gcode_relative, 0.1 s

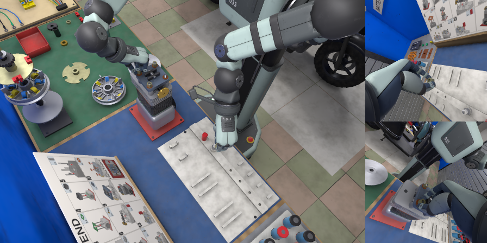R 505 -28 261, -1 0 -100, -97 23 0, 1, tips 12 30 104, 14 50 105, 5 37 54, -8 34 48. L 448 290 212, 0 0 -100, -52 -85 0, 3, tips 14 -28 104, 13 -49 105, 6 -38 53, -9 -36 47. Base. Camera 723 452 880, -31 -37 -88, -80 59 4

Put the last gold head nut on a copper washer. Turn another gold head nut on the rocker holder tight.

T1 G91 G1 X0.2 Y-0.6 Z-0.1 A-0.1 B0.0 C-11.0 S0.0
T2 G91 G1 X0.2 Y-0.4 Z0.0 A0.0 B0.0 C0.0 S0.0
